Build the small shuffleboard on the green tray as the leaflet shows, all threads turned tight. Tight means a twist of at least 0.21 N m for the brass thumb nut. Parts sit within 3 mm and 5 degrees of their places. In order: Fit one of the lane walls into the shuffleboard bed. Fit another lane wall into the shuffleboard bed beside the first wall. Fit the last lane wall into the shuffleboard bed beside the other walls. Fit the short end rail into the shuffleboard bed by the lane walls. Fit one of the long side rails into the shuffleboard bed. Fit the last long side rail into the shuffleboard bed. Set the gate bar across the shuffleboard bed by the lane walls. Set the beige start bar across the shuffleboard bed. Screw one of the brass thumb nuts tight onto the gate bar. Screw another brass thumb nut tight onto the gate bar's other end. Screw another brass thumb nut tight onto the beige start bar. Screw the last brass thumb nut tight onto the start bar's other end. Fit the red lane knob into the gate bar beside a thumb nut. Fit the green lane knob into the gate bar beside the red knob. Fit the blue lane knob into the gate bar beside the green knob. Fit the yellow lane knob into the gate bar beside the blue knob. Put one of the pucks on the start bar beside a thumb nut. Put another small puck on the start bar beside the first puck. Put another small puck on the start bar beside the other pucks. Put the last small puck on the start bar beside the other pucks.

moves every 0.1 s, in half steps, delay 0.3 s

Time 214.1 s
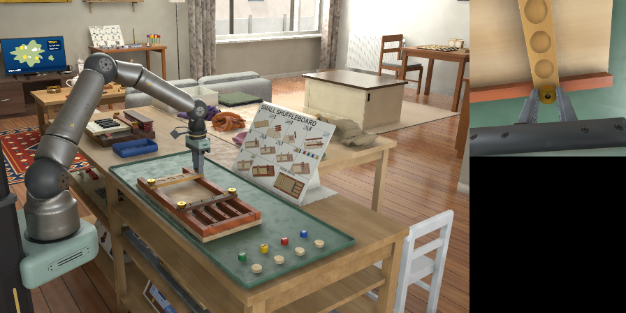C519 R470658649500600500447500585025e398558612

R500500500500492500500
R500500500500456500500e496502505
R500498500500418500500
R500498500499402498500
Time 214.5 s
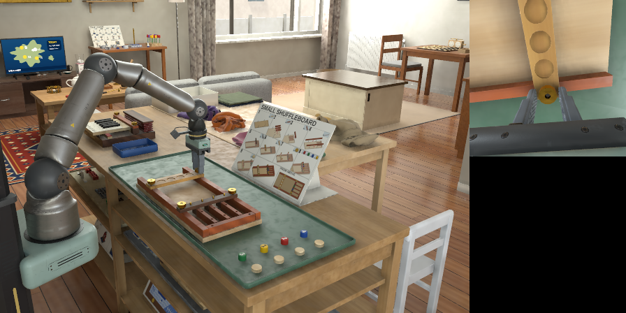C519 R470658649500600500447500585033e398558612

R502498499500400500500
R500498500498398501500
R500498500500398500500
R500498500500400500500
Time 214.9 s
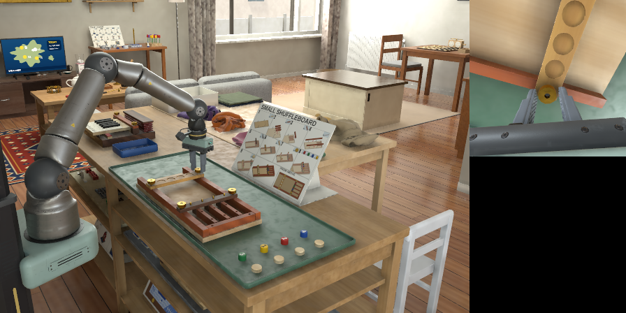C519 R470658649500600500412500547033e400557611

R500498500500400500500
R500498500500400500500
R500498500500398500500
R500498500500398500500
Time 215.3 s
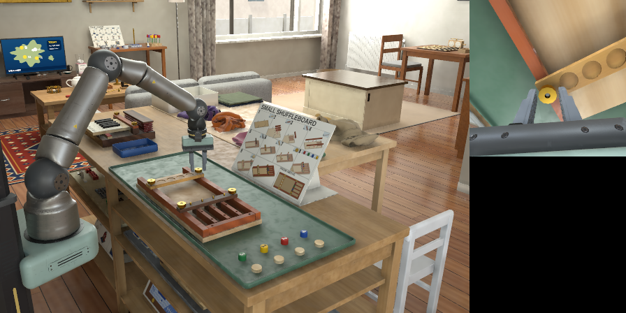C519 R470657649500600500404500470033e404554606

R500498500498400501500
R500498500498400501500
R500500500500400500500
R500500500500400500500
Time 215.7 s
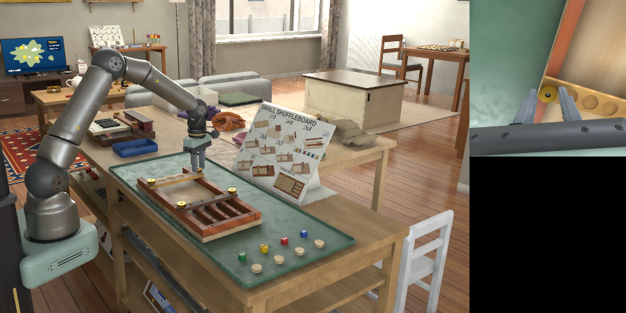C519 R470657649501600500454500411033e408552600

R498500501500398500500
R500500500500400500500
R500500500498400501500
R500500500498398501500
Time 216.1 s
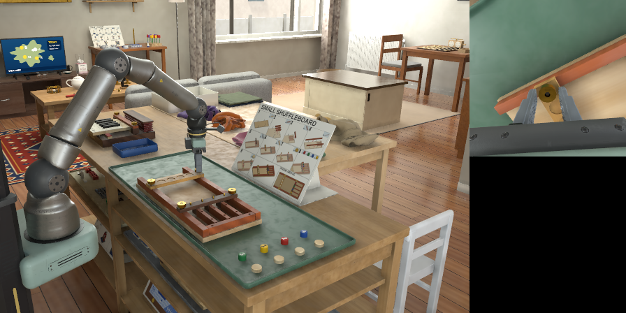C519 R470657649501600500530500405033e413552596

R500500500500400500500
R500500500500400500500
R500502500500398500500
R500500500500398500500
